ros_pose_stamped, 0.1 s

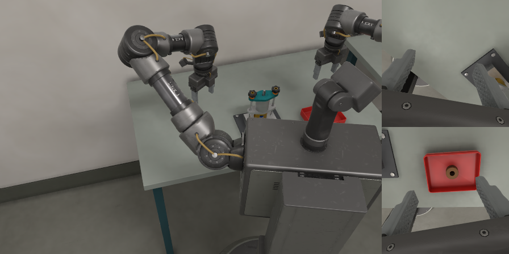R 600 -144 232, 0 0 -100, 54 -84 0, 80. L 423 335 231, 0 0 -100, 80 -60 0, 80. Base. Camera -578 223 1172, 66 11 -74, 12 -99 -4
right_pose: {position: {x: 0.6001, y: -0.1437, z: 0.2318}, orientation: {x: 0.960, y: 0.280, z: 0.000, w: 0.000}}
right_gripper: {position: 0.0803}
left_pose: {position: {x: 0.4230, y: 0.3351, z: 0.2307}, orientation: {x: -0.894, y: -0.449, z: -0.002, w: 0.001}}
left_gripper: {position: 0.0797}
base: {forward: 0.0000, left: 0.0000, turn_left: 0.000}

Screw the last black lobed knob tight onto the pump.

finished: true
